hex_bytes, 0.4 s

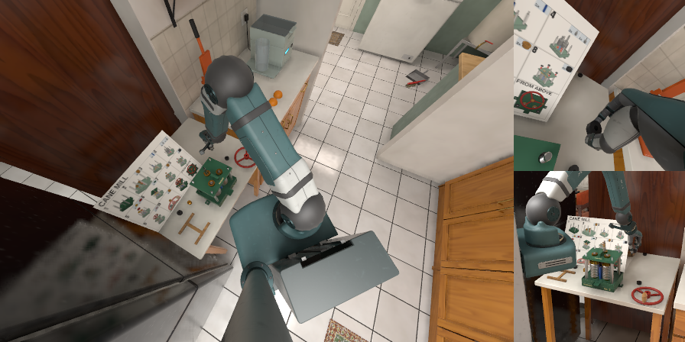R -251 757 517, -2 100 2, -65 -3 76, 12, tips 15 27 124, 16 63 126, 7 45 63. Base. Camera 929, 0 90 44, 100 0 0

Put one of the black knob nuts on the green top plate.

99F55A6177F27F0710FFF800800800800800800800800800800800800
